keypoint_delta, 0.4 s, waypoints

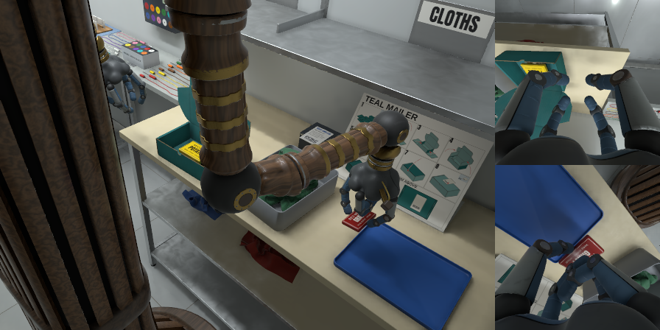R 346 747 752, 1 100 -1, -69 1 72, 50, tips 0 -24 179, -26 0 112, 0 46 184, 16 0 145. L -381 681 1214, 35 93 15, -93 35 -2, 50, tips 0 35 179, 35 0 178, 0 -35 179, -35 0 179. Base. Camera 1733, 2 61 79, 100 -4 0

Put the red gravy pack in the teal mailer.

R382467581487501511506499488t500507497i500500502m500490497r504500494 L500500500504498500496501500t500499500i500500500m500500500r500500499 B500500500
